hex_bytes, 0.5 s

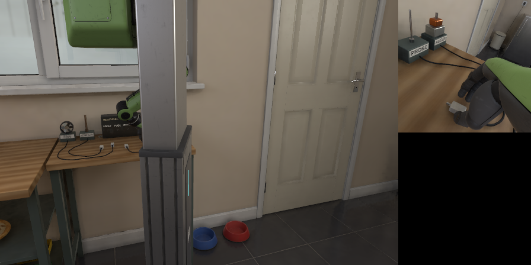R -252 407 1241, -9 95 31, 88 -7 47, 25, tips 15 27 124, 23 67 126, 6 67 125, -10 40 66. Base. Camera 1195, 0 28 96, 100 -1 0

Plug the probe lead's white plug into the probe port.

7EC7FF86C8147F181EC258008218008007D68037FD7DD7FD800800800800800800
